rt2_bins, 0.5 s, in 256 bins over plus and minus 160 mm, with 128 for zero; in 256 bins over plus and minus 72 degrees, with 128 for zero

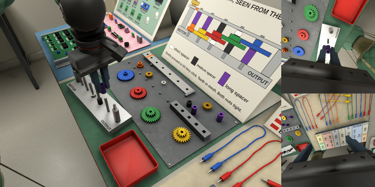R 659 -479 282, 0 0 -100, 0 -100 0, 110. L 523 -26 124, 0 0 -100, -99 -17 0, 15. Camera 421 -437 485, 34 63 -70, 86 -51 -4

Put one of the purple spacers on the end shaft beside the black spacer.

0 128 128 128 128 128 128 0 128 128 107 128 128 128 255
